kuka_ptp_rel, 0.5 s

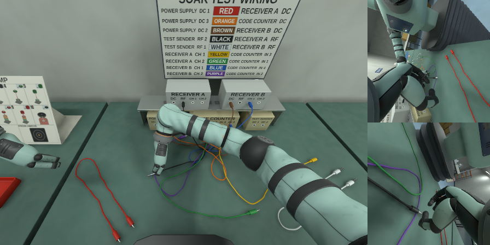R joints 73 10 -60 67 137 -111 -84, 392 102 48, 0 34 -94, -100 1 0, 8, tips 15 25 90, 15 54 91, 6 36 62. L joints 49 122 -58 122 -43 68 38, 334 354 200, 32 -12 -94, 34 94 -1, 8, tips 15 -25 90, 14 -55 92, 5 -36 62. Torso joints 230. Base. Head 0 39. Camera 152 2 554, 68 0 -73, 0 -100 0

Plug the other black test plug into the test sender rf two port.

R: PTP_REL {A1 -2.32, A2 -3.63, A3 -0.96, A4 -6.70, A5 -2.64, A6 -1.67, A7 -6.97}
R: GRIP(12.2)
R: SET_thumb({thumb_x -1.5, thumb_y -2.6, thumb_z -0.1})
R: SET_index({index_x -1.0, index_y 3.0, index_z 0.1})
L: GRIP(8.7)
